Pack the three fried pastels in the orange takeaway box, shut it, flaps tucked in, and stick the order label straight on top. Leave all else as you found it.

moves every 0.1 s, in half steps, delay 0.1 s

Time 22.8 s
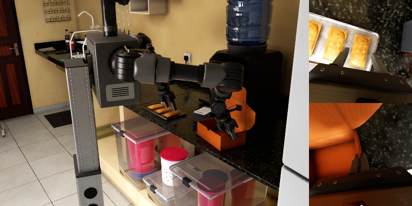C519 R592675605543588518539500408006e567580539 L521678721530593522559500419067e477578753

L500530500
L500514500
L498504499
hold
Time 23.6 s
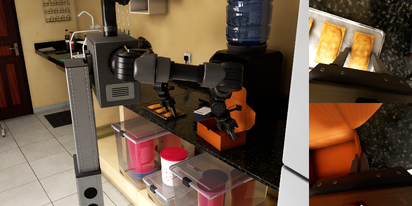C519 R592675605543588518539500408006e567580539 L521686722530593522559500419067e477583752

L500500500500500500497
hold
L500500500500500500497
hold
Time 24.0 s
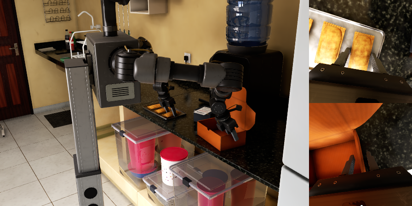C519 R592675605543588518539500408036e567580539 L522686722530593522559500419059e477583752

L500500500500500500497
hold
L500498500500500500497
hold
R498490499 L500492500
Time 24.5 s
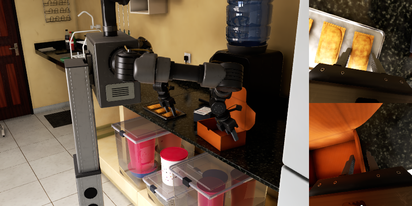C519 R592675605543588518539500408036e567580539 L522686722530593522559500419057e477583752

R499474497 L498478499500500500497
R502452496500496500500 L499456497500504500500
R503432495500488500500 L499432497500510500500e491452513
R512422486502470501500 L503416495500520500500e484440512
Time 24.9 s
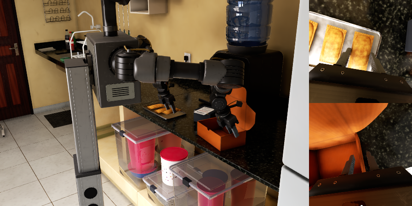C519 R592668604543588519541500409036e568576538 L521680722531593521557500418056e476580753

R522424473501446503500 L507408488500528500500
R529426463503430504500e484446400 L521422466502528501500
R528428461503422504500e479448409 L539448437502520501500
R529428459504422505500e478448431 L555474412500510500500
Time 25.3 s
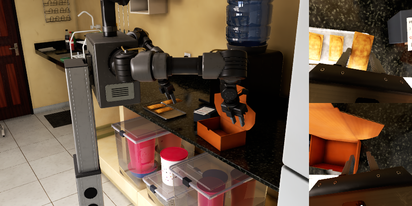C519 R596652599531589534573501431036e566565523 L524663717534593516542500409056e474568755

R532428458504422505500e481452451 L569492394500504500500
R532432463504422505500 L570502388
R537430470506420501500 L573500383
R542446482511422501500 L569502382
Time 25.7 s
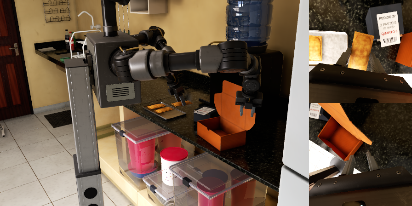C519 R603638591505588547598505481036e562555512 L538661695535593515539500408056e499566740

R551464503516426500500 L570502383
R552482517517436498500 L572502384e580502382
R547494523516450495500 L572502384e570502381
R530498516511470497500 L571500386e556506385
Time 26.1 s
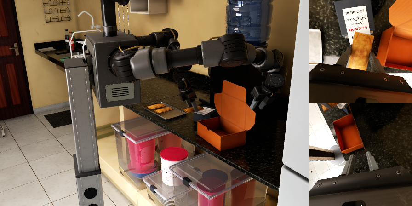C519 R613631592481583553595503530036e566552527 L553662671534593515539500408056e519567715

R512498507505486498500 L568500384e546510386
R500496500 L567498382e537508381
L569498382
L570500383
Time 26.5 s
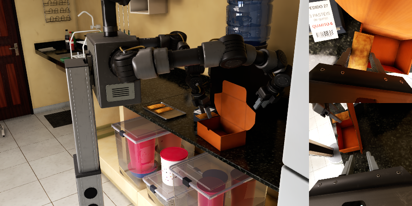C519 R616631593476581553592500540036e567555536 L567662646534593515540500408056e529568690

L571502386
L564502398
L550500420
L531498451
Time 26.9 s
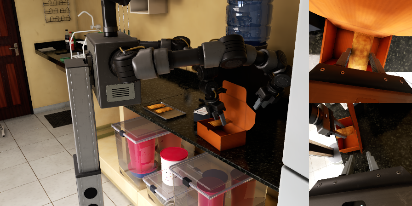C519 R616631593477581554592500540036e567555535 L581662624534593515540500408056e531572664

L513498480
L503498499
hold
hold
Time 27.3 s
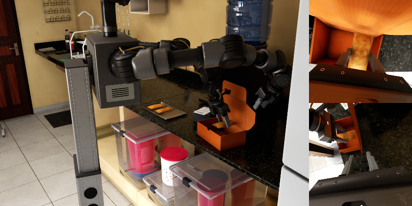C519 R616631593477581554592500539036e567555535 L584662619534593515539500408056e531573656

hold
hold
hold
R498498499
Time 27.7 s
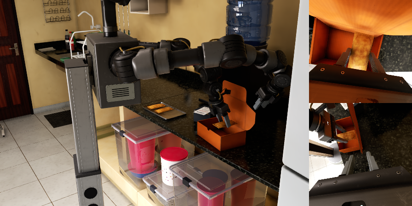C519 R616631593477581554592500539036e567555535 L584662619535593515539500408056e531573656

hold
R500500500
hold
hold
L506518506
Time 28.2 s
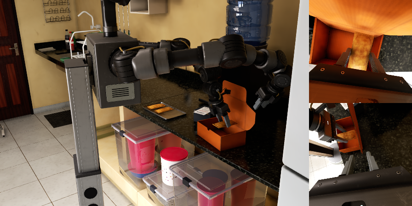C519 R616631593477581554592500539036e567555535 L584662620535593515539500408056e531573656

L512542511
L510572510
L506590506
L502584501e485570481
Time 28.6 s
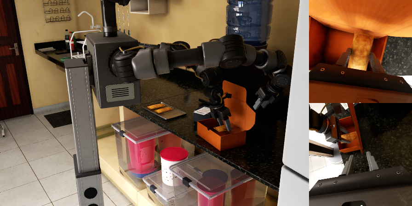C519 R616631593477581554592500539036e567555535 L585670621534593515540500408056e530579655

L500564500e485562490
L498542499e489544496
L497524501e494526494
L500508500e496510498
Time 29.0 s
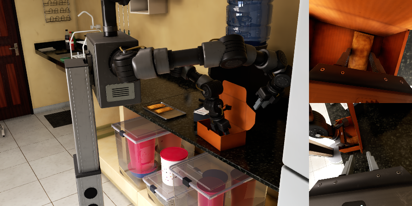C519 R616631593477581554592500539036e567555535 L586685621534593515540500408056e527591652

hold
hold
L498500499
hold
L500500500500500500511
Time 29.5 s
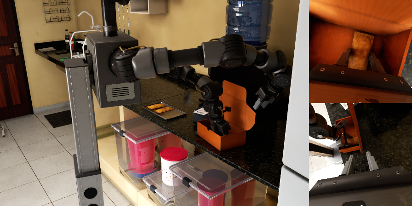C519 R616631593477581554592500539036e567554535 L586686621535593515539500408056e527593652

L499498502
hold
L500496500
L498484499
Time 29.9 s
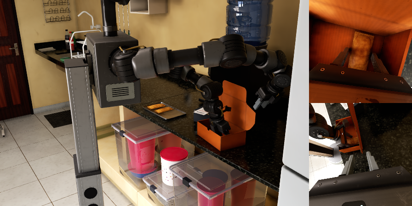C519 R616631593477581554592500539036e567554535 L586686621535593515539500408067e527593652

L496462498
L496430500
L492398498
L481394515
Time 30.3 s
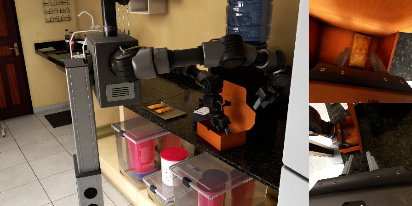C519 R616631593477581554592500539036e567554535 L585675621535593515539500408067e528587655

L464422544
L450454575500498500500e509442589
L439480599499496502500e501440598
Re500500500 L430496612501494503500e495440602
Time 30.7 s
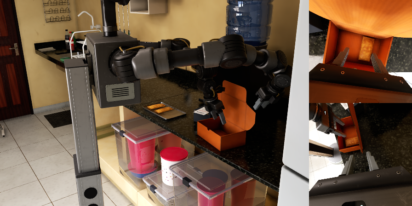C519 R616631593477581554592500539036e567555535 L577661631536592515540499408067e531574669

Re500502500 L426502615e486454602
L425502616501496503500e478468607
L429498614499496502500
L429500614501496503500
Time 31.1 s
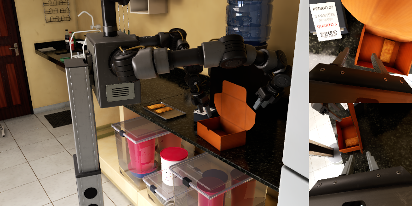C519 R616631593477581554592500540036e567555535 L563660654535592516543500410067e529565691

L426502615501496503500
L426500615501496503500
L430498612500496500500
L430498612500496500500
